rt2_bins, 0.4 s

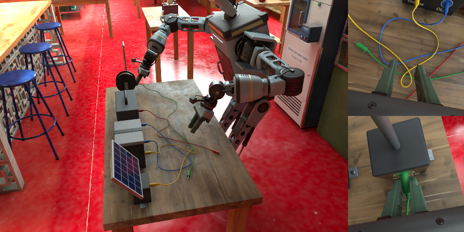R 622 -224 58, 52 0 -85, -1 -100 -1, 13. L 428 525 159, 51 0 -86, 0 -100 0, 30. Base. Camera 705 1581 903, -15 -84 -53, -98 20 -3

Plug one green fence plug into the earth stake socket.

0 127 128 128 128 128 128 186 128 128 128 128 128 128 185 128 128 128
